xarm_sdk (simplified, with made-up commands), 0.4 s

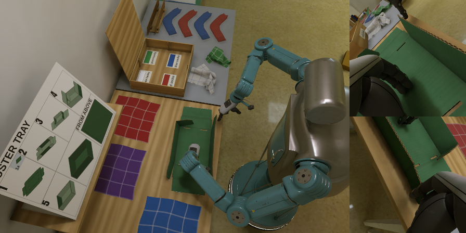R 376 -154 57, -27 -14 -95, 85 43 -30, 71, tips 15 -12 123, 16 104 124, 6 44 75. L 507 110 18, 1 -1 -100, -8 100 -1, 59, tips 16 -9 125, 21 -83 126, 4 -83 126. Base. Camera 467 628 1256, 13 -50 -85, -97 -25 0
right.set_servo_cartesian([375.8, -153.6, 56.7, -162.3, 0.2, 116.9])
right.set_gripper_position(627)
right.move_thumb(15.3, -12.1, 123.1)
right.move_index(15.8, 103.8, 124.4)
right.move_middle(6.3, 43.8, 74.6)
left.set_servo_cartesian([507.2, 110.1, 17.6, -179.6, 0.4, -175.4])
left.set_gripper_position(523)
left.move_thumb(16.0, -8.6, 124.6)
left.move_index(21.3, -82.6, 126.0)
left.move_middle(4.4, -82.7, 125.6)
base.move(0.0, 0.0, 0.0)

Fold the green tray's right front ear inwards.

right.set_servo_cartesian([377.1, -153.2, 53.8, -162.4, 0.1, 116.9])
right.set_gripper_position(632)
right.move_thumb(15.3, -12.2, 123.2)
right.move_index(15.8, 105.8, 124.2)
right.move_middle(6.5, 44.1, 74.8)
left.set_servo_cartesian([505.9, 112.0, 9.5, -180.5, 0.0, -175.4])
left.set_gripper_position(514)
left.move_thumb(15.0, -10.8, 124.1)
left.move_index(21.4, -81.7, 125.0)
left.move_middle(4.4, -85.6, 125.6)
